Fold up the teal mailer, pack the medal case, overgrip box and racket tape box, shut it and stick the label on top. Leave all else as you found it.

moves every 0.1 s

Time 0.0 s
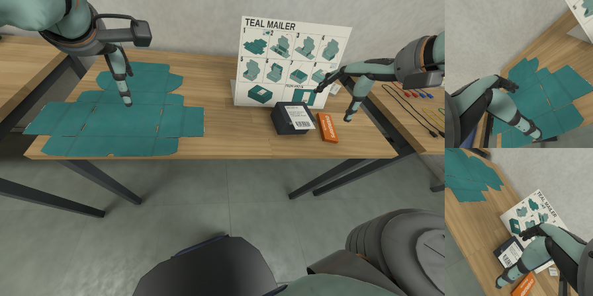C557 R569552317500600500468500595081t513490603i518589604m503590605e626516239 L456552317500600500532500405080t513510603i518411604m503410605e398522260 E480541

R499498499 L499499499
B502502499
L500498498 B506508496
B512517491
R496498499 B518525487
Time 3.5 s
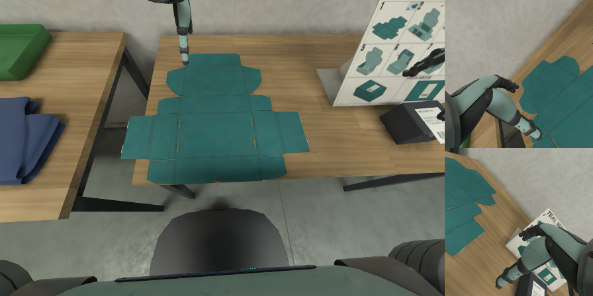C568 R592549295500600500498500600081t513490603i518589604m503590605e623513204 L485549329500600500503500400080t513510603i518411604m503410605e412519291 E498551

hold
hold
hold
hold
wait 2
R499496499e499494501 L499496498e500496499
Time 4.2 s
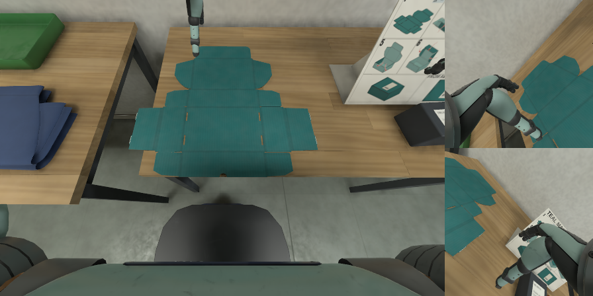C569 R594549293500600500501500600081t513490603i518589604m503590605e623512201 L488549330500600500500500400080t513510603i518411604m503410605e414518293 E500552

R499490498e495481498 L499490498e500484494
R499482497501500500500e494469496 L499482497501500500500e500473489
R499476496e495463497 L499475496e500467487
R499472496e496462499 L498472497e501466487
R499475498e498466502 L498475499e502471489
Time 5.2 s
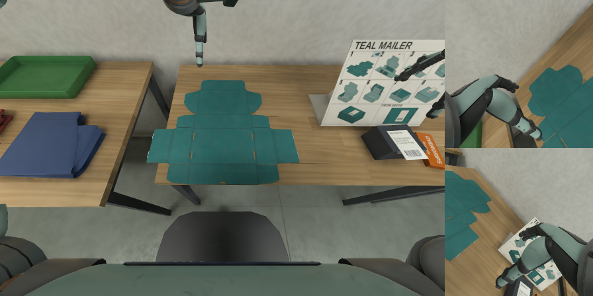C562 R594552306500600500501500600081t513490603i518589604m503590605e619507212 L488551343500600500500500400080t513510603i518411604m503410605e416514296 E500552

R499480499e503478503 L499481499e502480494
R499481500e503479504 L499481499e502480494
R499482500e503480504 L499482500e502481495
R499481500e503479504 L499483500e502481495
R499483500e503479505 L499485500e502481495
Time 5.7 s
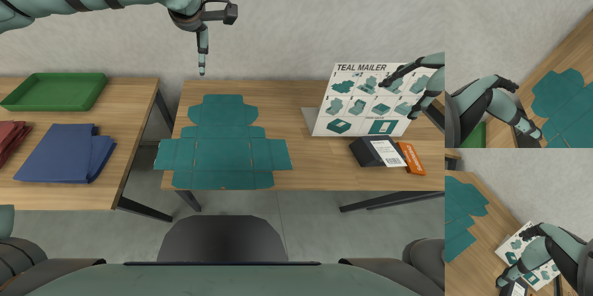C559 R594556313500600500501500600081t513490603i518589604m503590605e621508220 L488555350500600500500500400080t513510603i518411604m503410605e417516300 E500552

R499489499e502482505 L498490500e502485497
R499496499500500500500e500490504 L499497500499500500500e501494499
Re499498503
L499499500
hold
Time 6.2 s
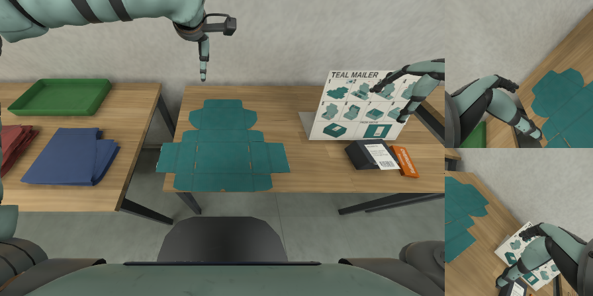C558 R594558315499600500501500600081t513490603i518589604m503590605e621507223 L488558352500600499500499400080t513510603i518411604m503410605e417516300 E500552

hold
hold
Li499500500m500507500
Li497500500m500525495
Li496500500m501545478
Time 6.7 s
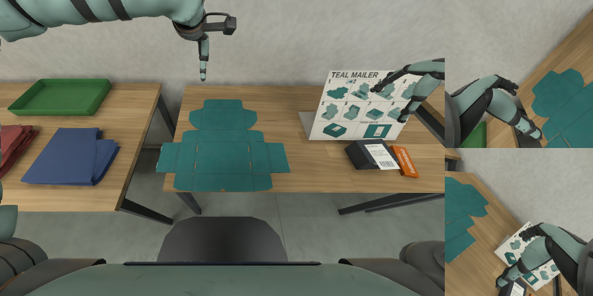C558 R594558315499600500501500600081t513490603i518589604m503590605e621507223 L488558352500600499500499400079t513510603i516411604m504427603e417516301 E500552

Li496500500m502544461
Li498500500m500527464
Lm500508480
Lm501502494
Lm501501497
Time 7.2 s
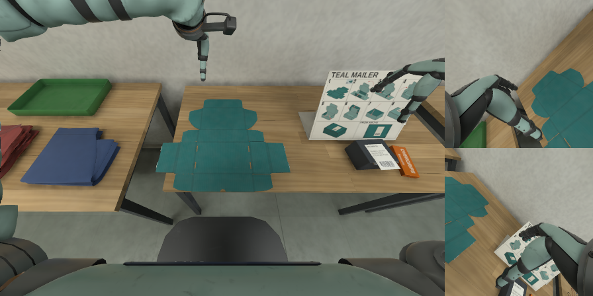C558 R594558315499600500501500600081t513490603i518589604m503590605e621507223 L488558352500600499500499400061t513511603i513411604m505463565e417516301 E500552

R499498499
Ri499500500m500493500 Lm500500498
Ri497500500m500474495
Ri496500500m501455478
Ri496500500m502456461
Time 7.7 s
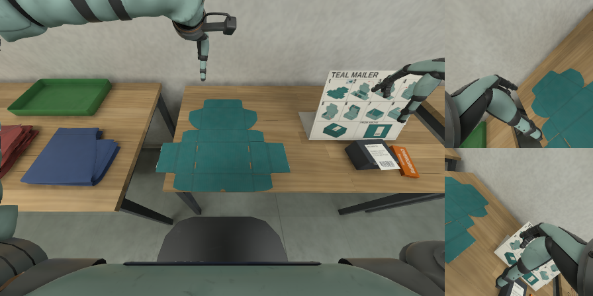C558 R594558315499600500501500600069t513490603i515589604m505553593e621507223 L488558352500600499500499400061t513511603i513411604m505463563e417516300 E500552

Rm501474463
Rm501491479
hold
Rm500499497
Rm500500498
R499502499499500499500
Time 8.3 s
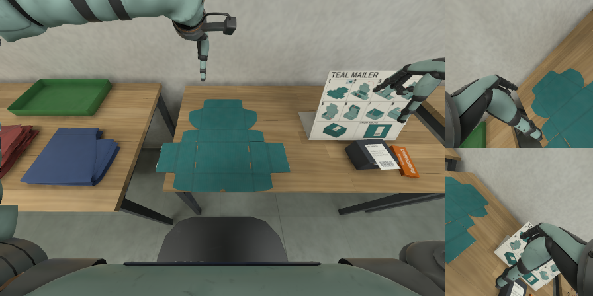C558 R594558315499600500501500600060t513489603i513588604m505536563e621507223 L488558352500600499500499400061t513511603i513411604m505463563e417516300 E500552

R498509499497499499500
R498519500495499499500e510513515
R498530500493498498500e514521521
R497540500491497497500e516527526
R494547499490497496500
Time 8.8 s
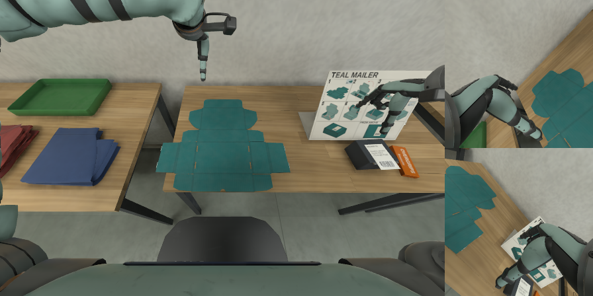C558 R594572315503599489498511599060t513489603i513588604m505537562e626515231 L488558352500600499500499400061t513511603i513411604m505463563e417516301 E500552

R489553499490496495500
R484558498491495494500
R478560497493494493500
R471560497495494493500
R463558496498494494500e494570536
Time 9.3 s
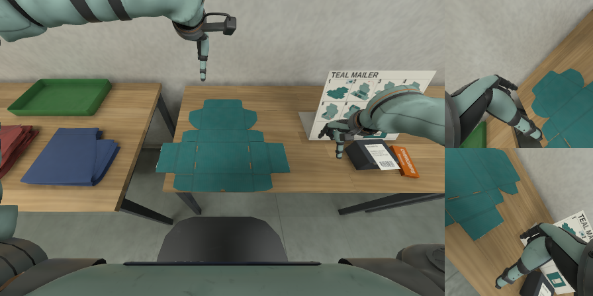C558 R584605314515595474491528596060t513489603i513588604m505537562e632543251 L488558352500600499500499400061t513511603i513411604m505463563e417516300 E500552

R455553495501494495500e486574532
R448546495505495496500e476576528
R441537494508496498500e468574522
R437527492510498501500e461571515
R436517491513500503500e456566509
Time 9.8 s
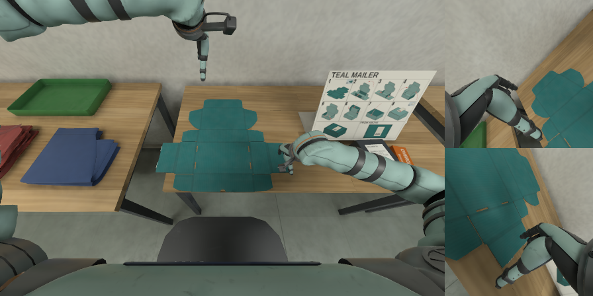C558 R556629312522596484484519597060t513489603i513588604m505537562e618583264 L488558352500600499500499400061t513511603i513411604m505463563e417516300 E500552

R437507489514502505500e452559504
R440497489514503507500e451550499
R446489489513505508500e451541496
R454485489512506508500e455533494
R462483490510506508500e460525494
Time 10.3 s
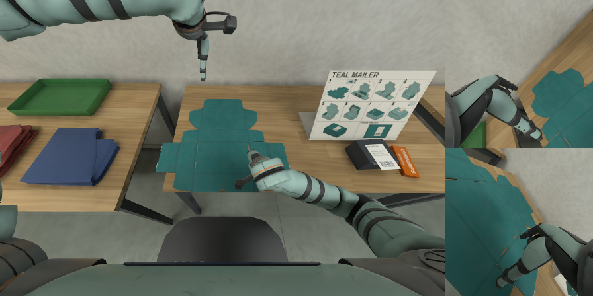C558 R525627308509599507492494599060t513489603i513588604m505537562e591610264 L488558352500600499500499400061t513511603i513411604m505463563e418516300 E500552

R470483491508505508500e467518494
R479485494507505506500
R486490495505504504500
R493494497
R498497498501500501500
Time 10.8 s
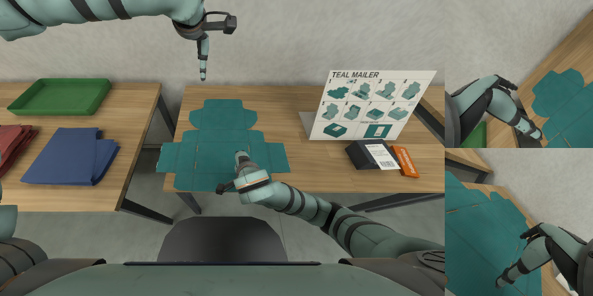C558 R514621306501599517501483599060t513489603i513588604m505537562e579616261 L488558352500600499500499400061t513511603i513411604m505463563e418516300 E500552

R500498499
hold
hold
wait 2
R500498498
R500497498
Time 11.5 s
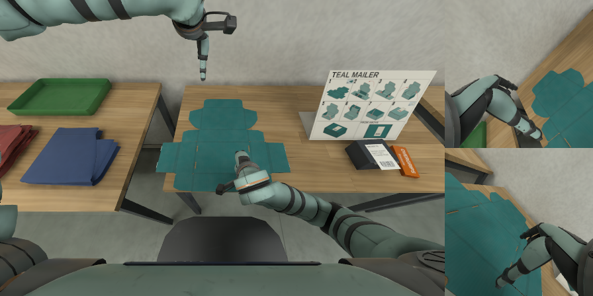C558 R514621305500598518500482598060t513489603i513588604m505537562e579616261 L488558352500600499500499400061t513511603i513411604m505463563e418516300 E500552

hold
hold
hold
L501500498500501500500
L503506498499506501500
L507516497496513504500e501520508
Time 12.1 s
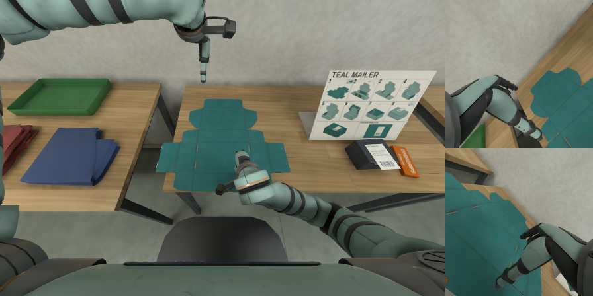C558 R514620305500598518500482598060t513489603i513588604m505537562e578616261 L489560352498600498493498400061t513511603i513411604m505463563e418517301 E500552

L511526495493520506500e504533512
L514535494492527506500e505544514
L515542493492532505500e504553512
L514547491493536503500e504562509
L512549490494538500500e503568503
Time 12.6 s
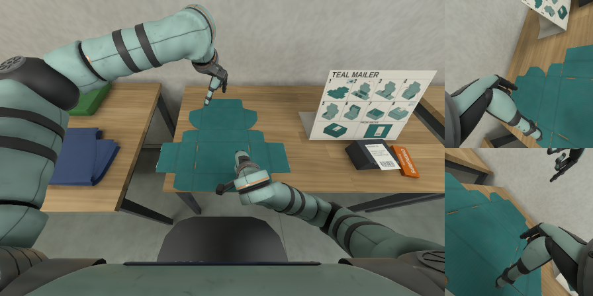C558 R514620305500598518500482598060t513489603i513588604m505537562e578616261 L496583348484598489440482422061t513511603i513411604m505463563e420542307 E500552

L508550491495537497500e503573496
L504550492498535494500e503573488
L500550493500532492500e503569481
L496547493502527492500e504561477
R500499499 L494542493503521492500e503553475
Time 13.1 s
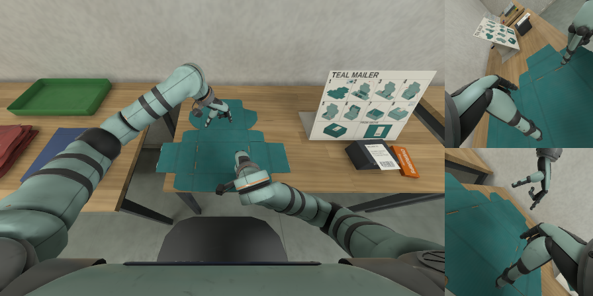C558 R514621305500598518500482598060t513489603i513588604m505537562e579616261 L497610344492600495405491469061t513511603i513411604m505463563e422580300 E500552

L493535494504515493500e503541477
L493527495503511495500e503529481
L495516497502506497500e502518488
L499506498501502499500
L500500499501501500500
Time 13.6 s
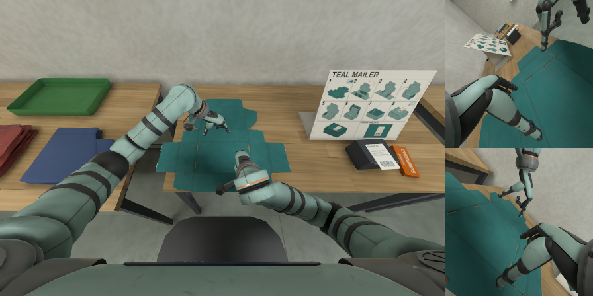C558 R514620305500598518500482598060t513489603i513588604m505537562e578616261 L494621343499600499401499483061t513511603i513411604m505463563e423594291 E500552

hold
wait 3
L500498498
L500497498
hold
hold
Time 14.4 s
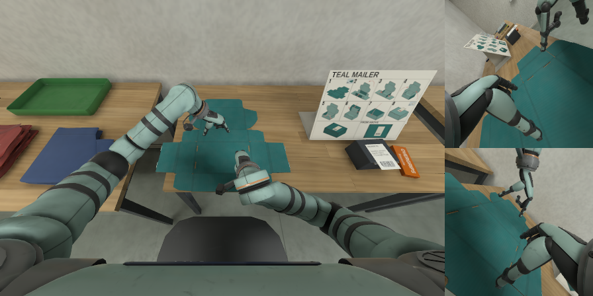C558 R514620305500598518500482598060t513489603i513588604m505537562e578616261 L494620343499600500401499483061t513511603i513411604m505463563e422594291 E500552

R503511491t500501500i500499500 L500513498
R506524484t500506501i500494500e522495493 L501528497
R507529481t500509499i500488493e524494493 L501533497
R507529481t500512494i500489490e521494493 L501533497
R506528483499500500500t500513488i500489487e518495494 L500533497
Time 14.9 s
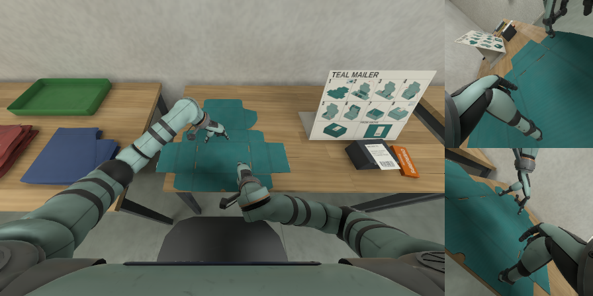C558 R517633298500598518501482598044t513499603i513574600m505537562e588615257 L494635342499600499401499483061t513511603i513411604m505463563e424600287 E500552

R505527486t500511488i500497494 L500531497
R503525492t500504493i500497495 L500522498
R501521496t500502498i500500499 L500513499
R500512498t500503500i501495498m500500499 L500508499
R500503499t500500499i500499499m500499500 L500506499
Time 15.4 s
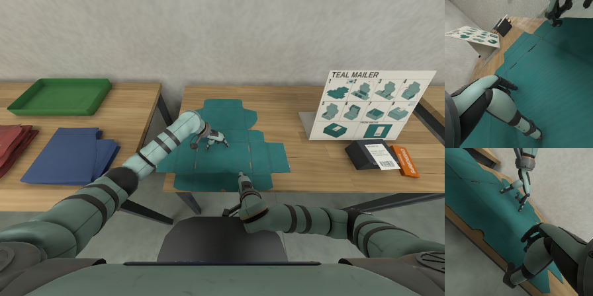C558 R518645294500599517501483599031t513509592i513569592m505537562e592613255 L495646342499600500401499483061t513511603i513411604m505463563e427603284 E500552

Rt500502500i500498500m500499500 L500505499
Rt500500499i500502500m500500501 L499505499i499500500
Ri500501500
hold
hold
Li500501500
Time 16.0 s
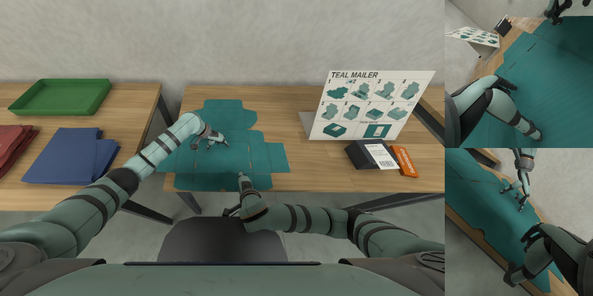C558 R518645295500599517500483599030t513510591i513568591m505536563e592613256 L495647342500600500401500483062t512511603i513410603m505463563e427604284 E500552

hold
R500499501 Lt501499501i500502501
hold
hold
Lt501498501
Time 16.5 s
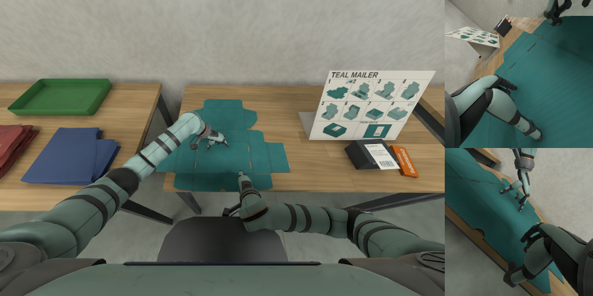C558 R518645295500599517500483599030t513510591i513568591m505536563e592613257 L495647342500600500401500483062t513511603i513410604m505463563e427604284 E500552

hold
R500499500501500500500 Li500502501
R500503500507500500500 L499506499
R500507500514500500500e503497503 L499508499i500503501
R501508500517500500500
R500507501517499500500 Lt501497501
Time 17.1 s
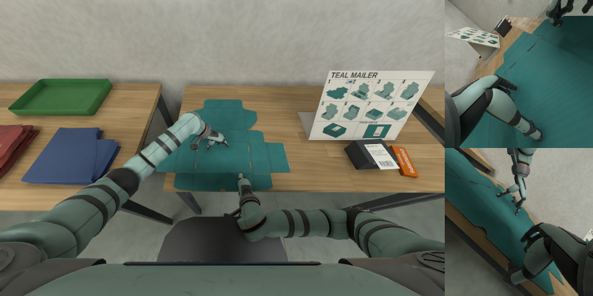C558 R518648296500594534500466594030t513510591i513568591m505536563e593613257 L495647343500600500401500483062t513511603i513410603m505463563e427604284 E500552

R500504503514499501500 L499508500499499501500
R500500505510500501500
R500497504507500500500
R500495503505500500500 Lt501496501
R500493503505500500500 Li500504501
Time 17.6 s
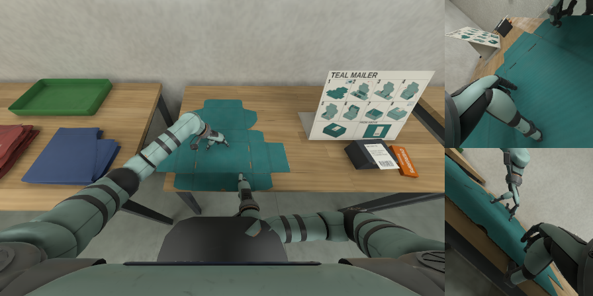C558 R518648298500586551500449586030t513510591i513568591m505536563e593613257 L495647343500600500401500483062t512512603i513410604m505463563e427604284 E500552

R500492503504500500500t499501499
R500492505503500500500
R500491506500500500500
R500490508497500500500e501496508 Lt502495502
R500490509494500500500e501496509 Li500505502
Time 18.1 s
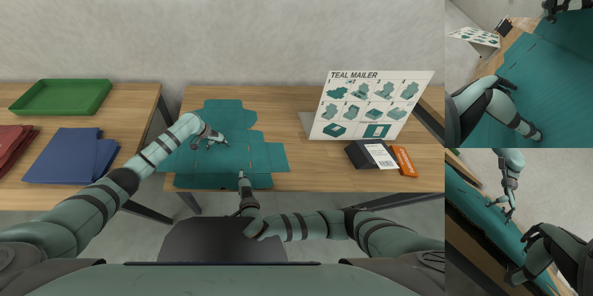C558 R518644300500585553500447585031t513509591i513568591m505536563e593612259 L495647343500600500401500483062t512512603i513410603m505463563e427604285 E500552

R500488510492501500500t500502499e501496508 L499508499t502494502
R500487510492500500500e501497506
R500490507495500500500e501498504
Li502505501
R499497502499500500500 Lt503494502
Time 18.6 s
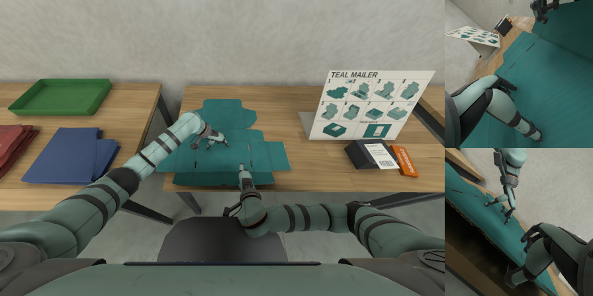C558 R518640303500590545500455590030t513510591i513568591m505536563e593611261 L495647343500600500402500483062t512512603i512410603m505463563e427604285 E500552

Rt500502499 Lt503493502
Li503506502
Li503508503
Li503510503
Rt501502499 Li503512503
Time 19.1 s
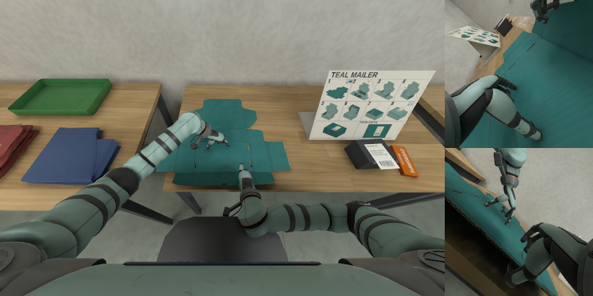C558 R518640303500590544500456590030t512510591i513568591m505536563e593611261 L495647343500600500402500482062t513512603i512410603m505463563e427604285 E500552

Lt503492502i503514504
Li503515504
Li503516504
Lt503491502
Rt500501499
